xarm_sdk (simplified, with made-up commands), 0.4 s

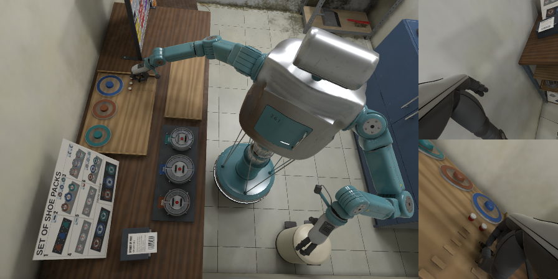R 111 -785 14, 5 -10 -99, 50 -86 11, 0, tips 18 36 106, 19 55 108, 7 44 66. L 445 251 270, 0 0 -100, -100 0 0, 96, tips 15 12 123, 21 -106 124, 4 -106 125. Base. Camera 724 -82 1176, -40 -14 -90, -52 85 9
right.set_servo_cartesian([111.1, -785.4, 14.0, 173.8, 0.2, 30.4])
right.set_gripper_position(0)
right.move_thumb(17.8, 35.6, 106.2)
right.move_index(18.7, 55.1, 107.8)
right.move_middle(6.7, 43.6, 66.1)
left.set_servo_cartesian([445.5, 250.9, 269.9, 180.0, 0.0, -90.0])
left.set_gripper_position(850)
left.move_thumb(15.2, 12.0, 123.1)
left.move_index(21.2, -105.7, 124.2)
left.move_middle(4.1, -106.2, 125.3)
base.move(0.0, 0.0, 0.0)

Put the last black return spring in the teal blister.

right.set_servo_cartesian([131.3, -745.4, 69.8, 174.0, 0.0, 30.4])
right.set_gripper_position(1)
right.move_thumb(18.4, 40.2, 103.8)
right.move_index(19.6, 50.1, 104.8)
right.move_middle(6.7, 43.7, 63.1)
left.set_servo_cartesian([445.3, 251.2, 269.9, 180.0, 0.0, -90.0])
base.move(0.0, -0.1, 0.0)
